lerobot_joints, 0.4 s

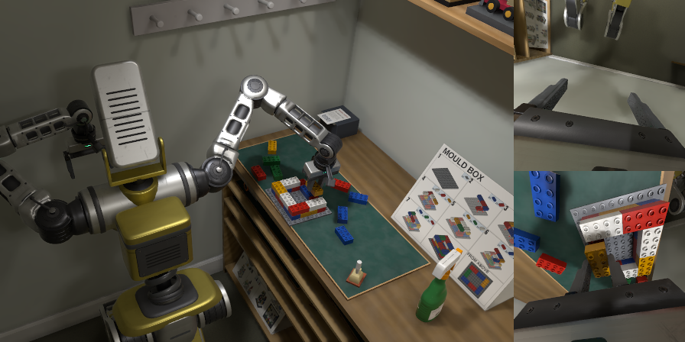R joints 128 40 79 111 76 79 32, 49 -586 84, 26 -2 -97, 6 100 0, 31. L joints 108 31 -83 116 -69 97 -92, 333 73 175, 0 0 -100, 0 100 0, 110. Torso joints 240. Base. Camera -1031 236 1216, 68 -38 -63, -46 -89 3
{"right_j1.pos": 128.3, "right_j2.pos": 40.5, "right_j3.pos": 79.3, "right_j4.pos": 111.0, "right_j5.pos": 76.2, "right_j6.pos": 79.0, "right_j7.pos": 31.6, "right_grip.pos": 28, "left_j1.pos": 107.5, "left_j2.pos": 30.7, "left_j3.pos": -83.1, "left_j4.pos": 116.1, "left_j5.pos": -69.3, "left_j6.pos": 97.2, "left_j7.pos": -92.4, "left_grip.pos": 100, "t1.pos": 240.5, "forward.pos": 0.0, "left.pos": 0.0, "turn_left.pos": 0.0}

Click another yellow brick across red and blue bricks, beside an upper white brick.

{"right_j1.pos": 127.9, "right_j2.pos": 41.4, "right_j3.pos": 81.3, "right_j4.pos": 111.2, "right_j5.pos": 77.4, "right_j6.pos": 77.2, "right_j7.pos": 30.9, "right_grip.pos": 0, "left_j1.pos": 107.5, "left_j2.pos": 30.7, "left_j3.pos": -83.1, "left_j4.pos": 116.1, "left_j5.pos": -69.3, "left_j6.pos": 97.2, "left_j7.pos": -92.4, "left_grip.pos": 100, "t1.pos": 240.5, "forward.pos": -0.1, "left.pos": 0.0, "turn_left.pos": 0.0}
